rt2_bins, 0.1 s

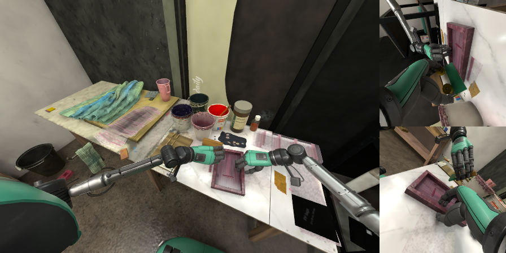R 491 -106 20, -1 26 -96, -4 96 26, 25, tips 15 27 124, 24 67 125, 6 68 125, -10 41 66, -22 40 60. L 501 56 96, 84 -12 -53, 14 99 0, 83, tips 16 0 124, 21 -98 125, 4 -98 125, -12 -98 122, -27 -93 108. Base. Camera 140 25 595, 69 23 -69, 29 -96 -4

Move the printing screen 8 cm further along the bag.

0 128 128 128 128 128 128 194 128 130 128 128 126 128 128 126 128 128 128 128 128 128 128 128 128 128 128 128 128 74 128 128 128 128 128 128 128 128 128 128 128 128 128 128 128 128 128 128
